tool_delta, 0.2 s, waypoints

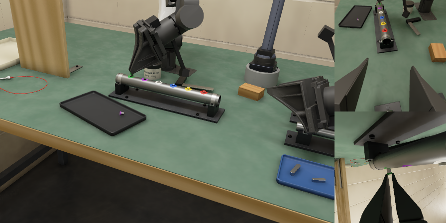R -73 314 808, -81 48 -34, 42 7 -91, 8. L 253 280 649, -75 45 49, 62 19 76, 75. Camera 1189, 2 47 88, 100 -4 0

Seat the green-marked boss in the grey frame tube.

R500500502501499501497 L500500500
